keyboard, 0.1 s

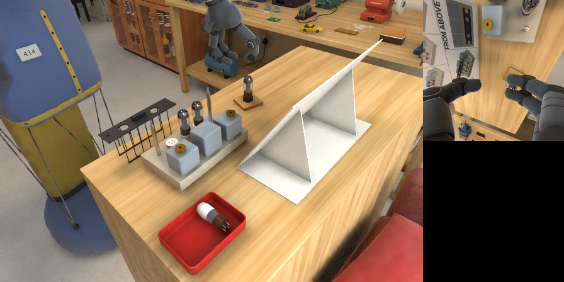R 57 380 820, 33 94 -3, -69 27 67, 45, tips 0 -34 159, 15 33 160, -15 33 160. Camera 593, -5 63 77, 100 7 0

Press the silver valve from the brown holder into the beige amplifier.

> d8 f4 w25 i2 e5 j2
